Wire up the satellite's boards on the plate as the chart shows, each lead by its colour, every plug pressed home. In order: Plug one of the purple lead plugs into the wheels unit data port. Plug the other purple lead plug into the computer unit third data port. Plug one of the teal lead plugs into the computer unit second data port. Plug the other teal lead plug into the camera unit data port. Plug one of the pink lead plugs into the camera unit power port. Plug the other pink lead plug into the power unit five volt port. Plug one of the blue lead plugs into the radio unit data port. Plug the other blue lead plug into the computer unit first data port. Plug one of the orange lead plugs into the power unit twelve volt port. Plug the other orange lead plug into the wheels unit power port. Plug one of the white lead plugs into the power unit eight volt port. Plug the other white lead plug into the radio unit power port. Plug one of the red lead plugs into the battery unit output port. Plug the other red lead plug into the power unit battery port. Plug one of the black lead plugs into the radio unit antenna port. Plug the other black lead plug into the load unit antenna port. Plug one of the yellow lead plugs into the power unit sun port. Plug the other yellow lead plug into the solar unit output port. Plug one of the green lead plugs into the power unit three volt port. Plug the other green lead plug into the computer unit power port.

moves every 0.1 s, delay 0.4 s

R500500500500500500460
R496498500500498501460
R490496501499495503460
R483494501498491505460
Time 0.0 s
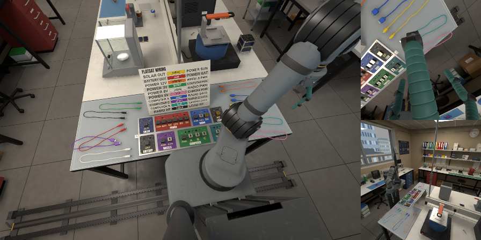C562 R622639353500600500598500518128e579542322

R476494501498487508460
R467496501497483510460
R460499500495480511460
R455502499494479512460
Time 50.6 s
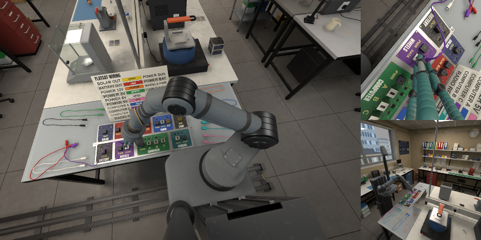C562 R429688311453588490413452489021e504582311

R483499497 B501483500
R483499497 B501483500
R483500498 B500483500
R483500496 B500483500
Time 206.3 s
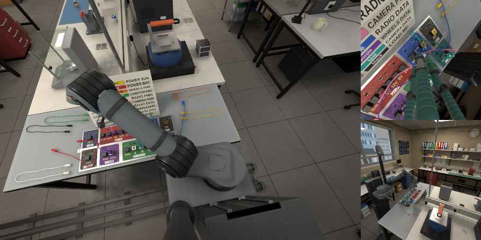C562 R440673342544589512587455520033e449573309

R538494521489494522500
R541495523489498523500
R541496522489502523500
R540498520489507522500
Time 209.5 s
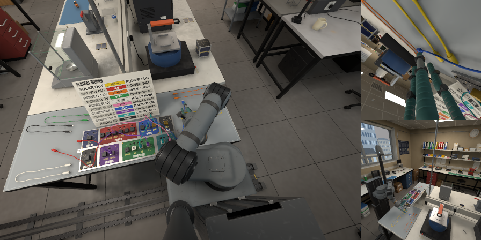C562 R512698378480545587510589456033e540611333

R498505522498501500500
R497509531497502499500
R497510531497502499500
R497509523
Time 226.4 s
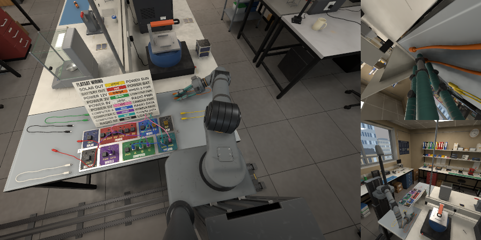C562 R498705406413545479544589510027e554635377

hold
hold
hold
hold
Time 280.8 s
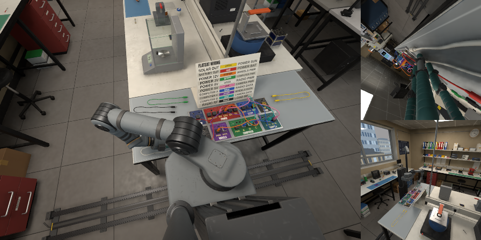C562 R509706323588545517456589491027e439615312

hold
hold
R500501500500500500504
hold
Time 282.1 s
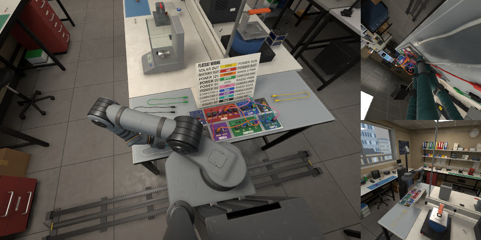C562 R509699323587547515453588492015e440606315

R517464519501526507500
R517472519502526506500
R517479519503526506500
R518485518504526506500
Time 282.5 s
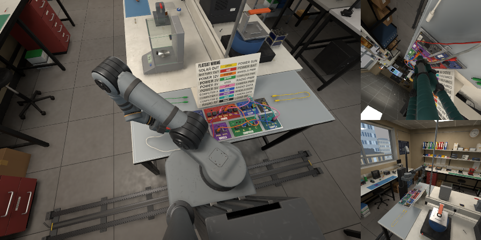C562 R512680328583556497445583502015e458577331

R519490518505526506500
R519493518505526506500
R518496518506526505500e545494513
R518498518506526505500e543496510
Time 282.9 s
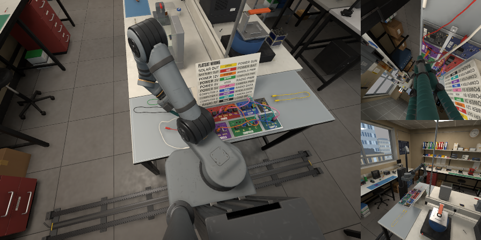C562 R520664337566567466441575530015e485561345

R518499517507526504500
R519499516508526504500
R519500515508525503500
R519500515509525502500
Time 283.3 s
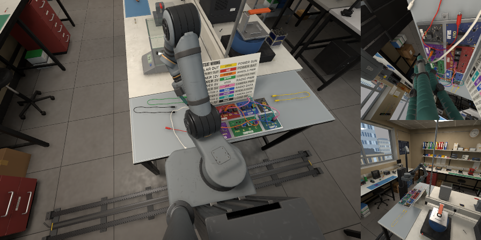C562 R528661345542575449451566557015e507557352

R518500513509525502500
R518499513509526501500
R518499512509526500500
R518500512510525499500
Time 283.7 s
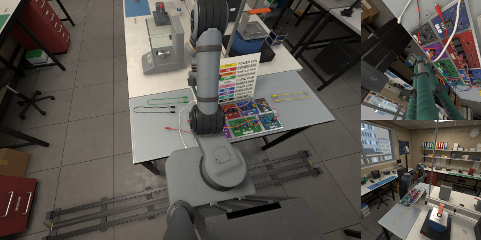C562 R536660353517583447475556579015e526554354

R518500512510525498500
R518499511510525497500
R518500510510525496500
R517500510509525495500
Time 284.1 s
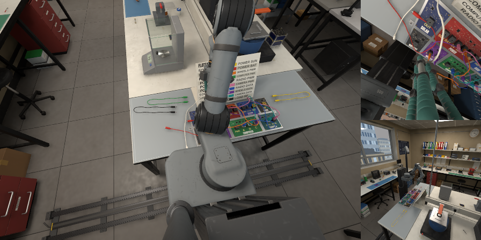C562 R543660358498589454503546589015e540552351

R517500510508525494500
R517500509508525493500
R517500509508524492500
R517500508507524491500
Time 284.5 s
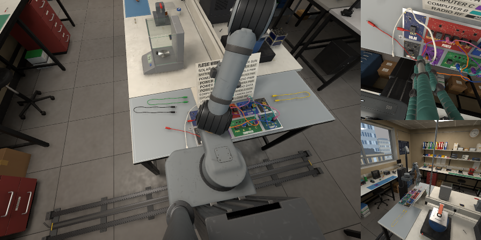C562 R552660363486595473543530585015e548548345

R517500508506525490500
R517500508506524490500
R517501508505524489500
R517501507504525489500
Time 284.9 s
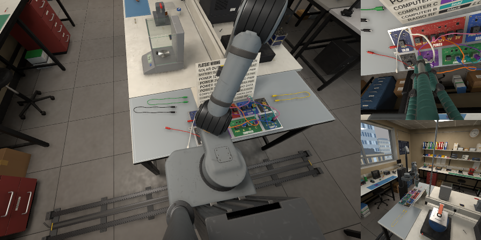C562 R559660368488599491574515566015e549545338

R516500507503525488500
R516500507501524488500
R517500507500524488500
R518500507499524487500
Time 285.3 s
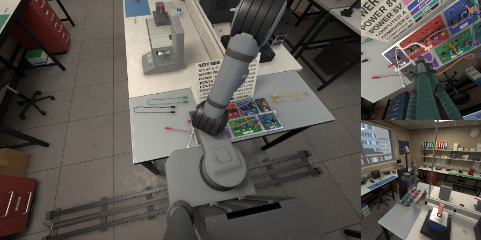C562 R567660371501600501594498534015e546544335

R518499506498524487500
R517500505497525487500
R517507504496524487500
R516517503495522488500
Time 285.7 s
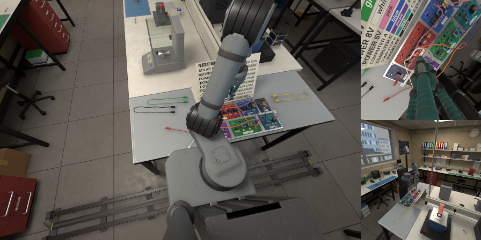C562 R574660374518598500598482498015e542546338

R512537501496516491500
R507553500498509495500
R503554500500503497500e505539523
R500547500501501499500e503535515
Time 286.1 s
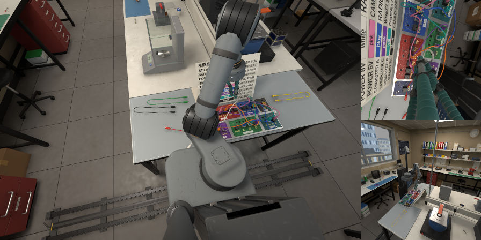C562 R581661376532594489588466468015e540553347

R499535499
R500525499
R499514500
hold
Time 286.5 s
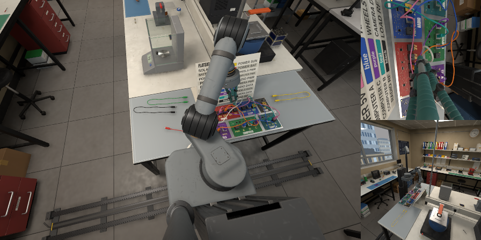C562 R585681376539589476575454452015e543570360

hold
hold
hold
hold
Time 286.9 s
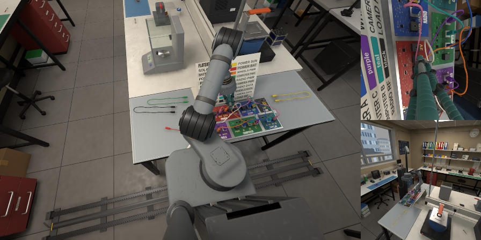C562 R585692376539589476575454452015e544578363

hold
hold
hold
hold
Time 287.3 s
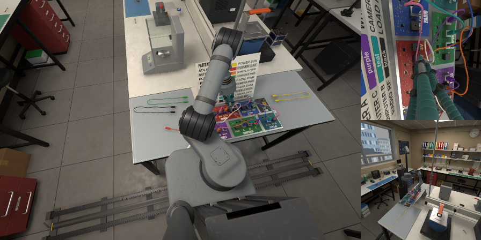C562 R585692376539589477575455452015e544578363

hold
hold
hold
hold
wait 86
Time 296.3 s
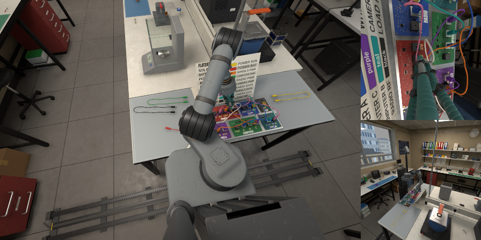C562 R585692376539589477575455452015e545578363

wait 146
R500501503499500499490
R500501505
R500503504
R500504502
R500504500
R500504500
R500505500
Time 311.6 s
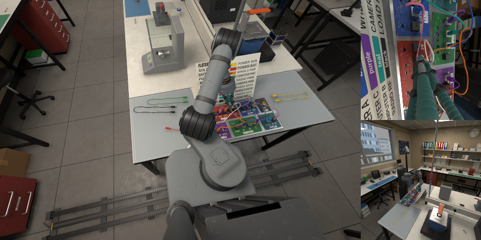C562 R585692377539589476575454452015e544579364

R499505500
R499505500
R499506500
R499507500
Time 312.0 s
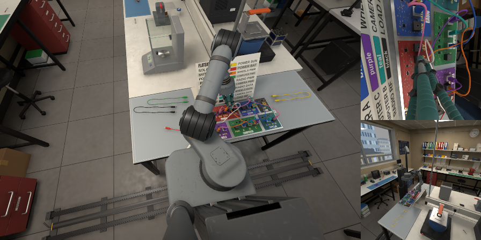C562 R585694378539589476575454452015e544580365

R499508500
R499509500
R499510500
hold
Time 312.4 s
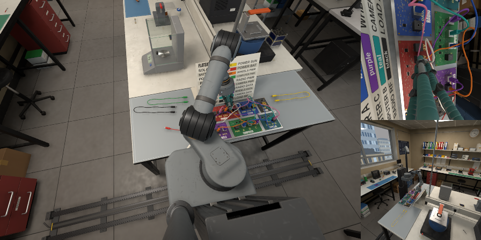C562 R585695378540588476574453452015e544581366

hold
hold
hold
hold
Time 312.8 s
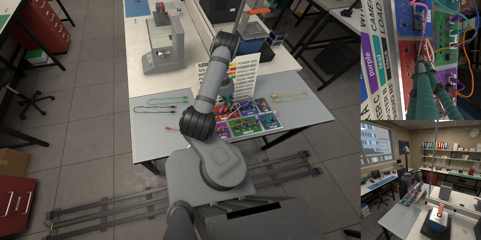C562 R585696379540588476574453452015e544583367

R500502500
R500500500
R500499500
hold
hold
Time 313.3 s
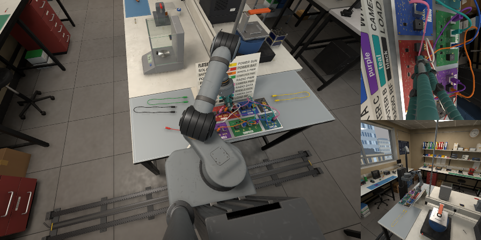C562 R585696378540588476574453452015e544583367

hold
hold
hold
hold
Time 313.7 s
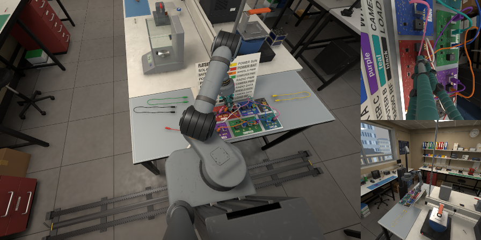C562 R585696378539589476575454452015e545582366

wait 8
R500499500500500499512
hold
R500497500
R500494501
R500492501
R499491500
R494487503
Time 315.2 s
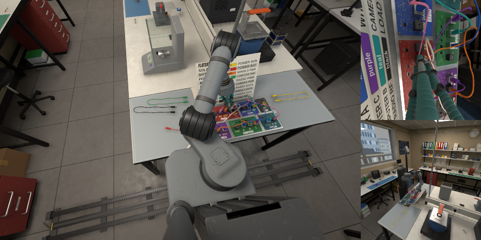C562 R585696378540589476575454452023e545582366

R489483507
R486479509
R485476510
R490469507
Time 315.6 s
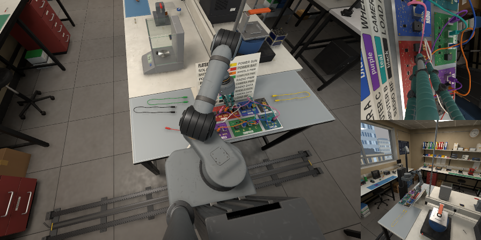C562 R585693378540589476575453452027e544580365

R495461503
R497452501500500501500
R496448500501498503500
R495457494504494507500
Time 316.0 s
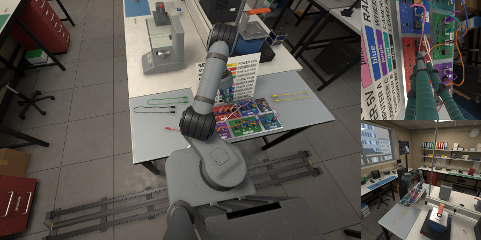C562 R579684382540589476575454452027e539574363

R494473488506490511500
R494489481506487515500
R494499478506485518500
R493503477506485519500
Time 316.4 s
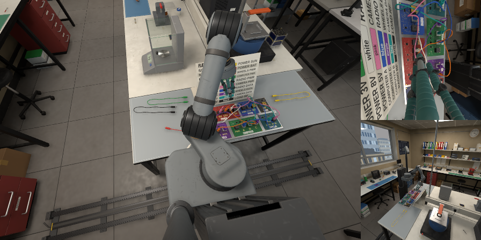C562 R577667383539589477575455452027e536561355

R493504476505485520500
R493504475504484520500
R493504475503484520500
R492505475502484520500
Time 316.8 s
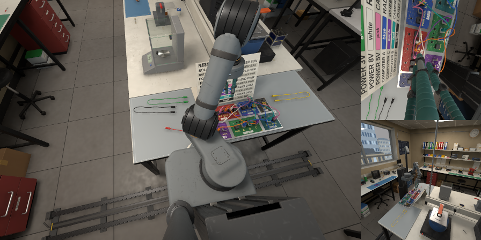C562 R574657375522597493591477466027e539549340

R491505475500484521500
R491505475499485521500
R491505475498485521500
R491505474497484521500
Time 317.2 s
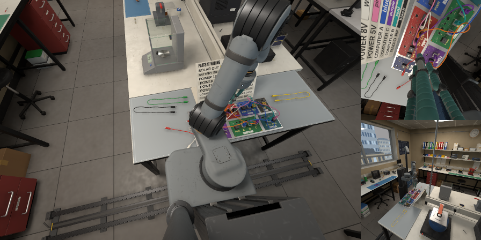C562 R571659365494600501599506488027e549544332

R491505474496484520500
R492504477496486517500
R493504480496488514500
R493503484496491511500
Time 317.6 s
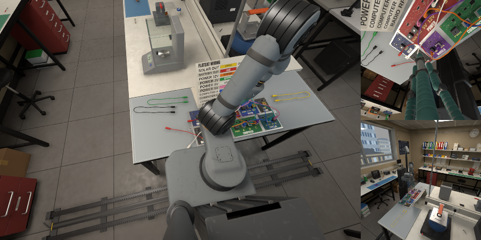C562 R567661354465594496593535511027e565547333

R495502489497494507500
R498501494498497503500
hold
R500500500500500500500
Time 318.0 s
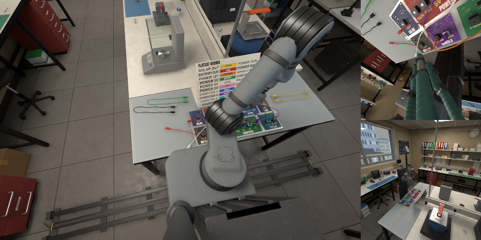C562 R563663344445581481577559527027e579554338

hold
R499501500
R494503498499497502500
R488505495498493504500
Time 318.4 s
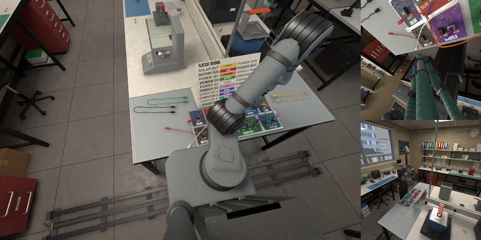C562 R562663341441577475571564529027e583557340

R479506492497488505500
R470504489496485507500
R459502485495482509500
R452502482493479509500
R452511482493480508500
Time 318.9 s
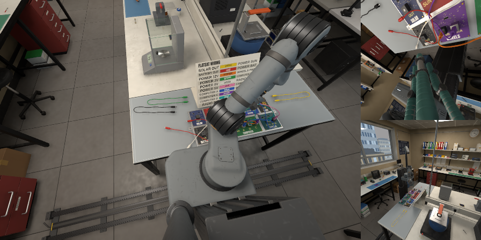C562 R561664340440575473568566531027e583558343

R457524484493483507500
R471539488495489505500
R484550493498494503500
R492550495500497501500
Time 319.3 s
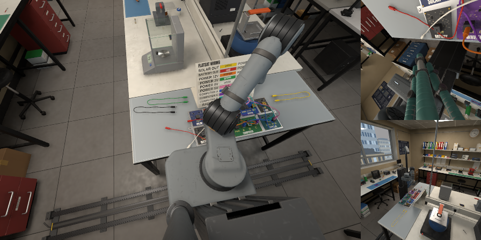C562 R543666334442564449548577542027e574564355

R494543496
R495532496
R497523496
R499512499501500500500
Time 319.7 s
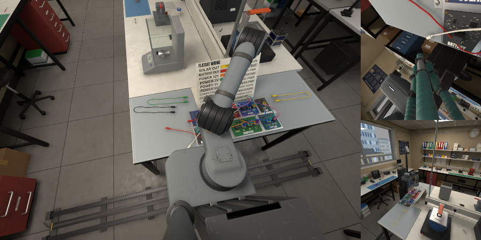C562 R530682328448554434534584542027e565584370

hold
hold
R500500500
R498501498
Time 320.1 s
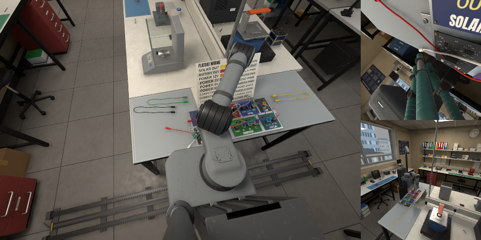C562 R527697326449554433533584543027e565599374

R492504490500499499500
R485508481500498499500e488508498
R481510477501498500500e487510496
R482509478501498500500
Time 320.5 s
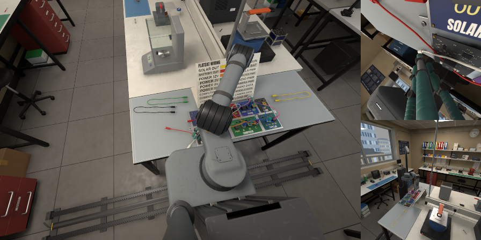C562 R527698326449554433533584543027e565599374

R490505487
R498501496500499500500
R501500500
hold
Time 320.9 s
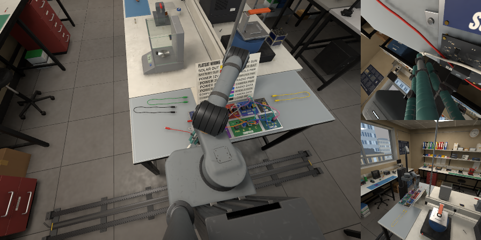C562 R522701319450554432532584544027e561603373

hold
R500502500
R500504500
R500505500
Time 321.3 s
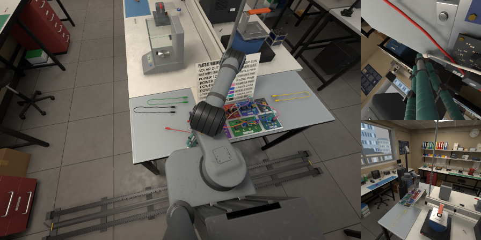C562 R519702316452555432531584545027e559604373

R500504500
R500504500
R500505500
R500505500
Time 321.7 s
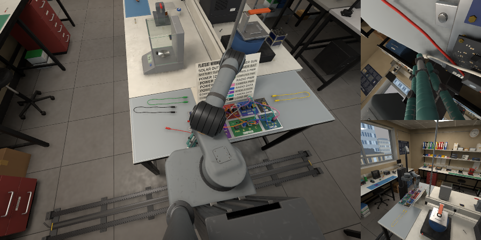C562 R519703316452555432531584545027e559605374

R500504501
hold
R500501500
hold
